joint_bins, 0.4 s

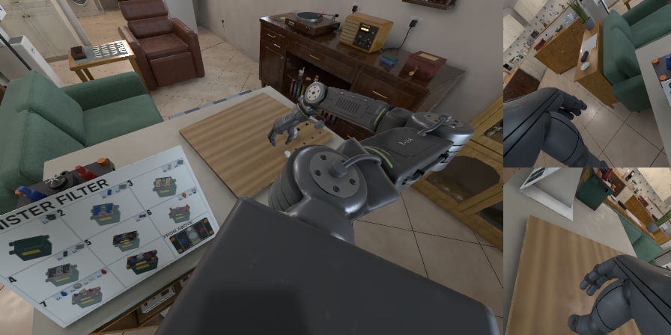R joints 102 131 -111 100 115 -63 -70, 215 -563 927, 1 0 -100, 87 50 1, 34, tips 13 16 104, 20 63 106, 6 63 106, -9 34 56, -18 33 50. L joints -20 135 37 105 108 -59 44, 514 242 1244, 0 0 -100, -100 0 0, 81, tips 13 10 103, 18 -89 104, 3 -90 105, -11 -90 102, -24 -88 86. Torso joints 744. Base. Head -63 52. Camera 85 -69 1408, 28 -55 -78, -89 -45 0

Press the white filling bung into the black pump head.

131 128 124 111 133 121 111 109 128 128 128 128 128 128 128 128 128 128 128 128 128 128 128 128 128 128 128 128 128 128 255 128 128 128 128 128 128 128 128 128 128 128 128 128 128 128 128 128 128 128 128 128
